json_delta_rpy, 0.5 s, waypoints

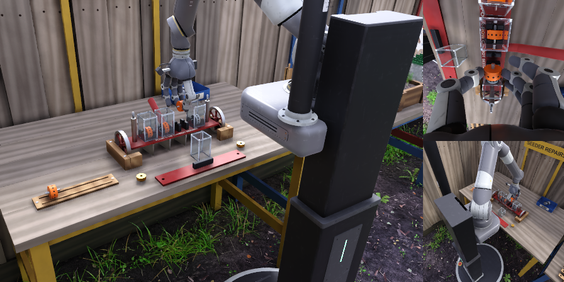R 543 143 165, -1 0 -100, 100 8 -1, 34, tips 0 -31 176, 30 39 178, 0 26 179, -30 39 178. Base. Camera -633 756 719, 74 -48 -47, -52 -85 4

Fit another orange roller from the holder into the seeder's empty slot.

{"arm": {"position": {"x": 0.0, "y": 1.4, "z": -33.9}, "rotation": {"roll": 0.0, "pitch": -0.3, "yaw": 0.0}, "grip": 0.12, "thumb": {"thumb_x": 0.0, "thumb_y": 7.0, "thumb_z": -1.8}, "index": {"index_x": 0.0, "index_y": 0.3, "index_z": 0.0}, "middle": {"middle_x": 0.0, "middle_y": -10.9, "middle_z": -2.9}, "ring": {"ring_x": 0.0, "ring_y": 0.2, "ring_z": 0.0}}}
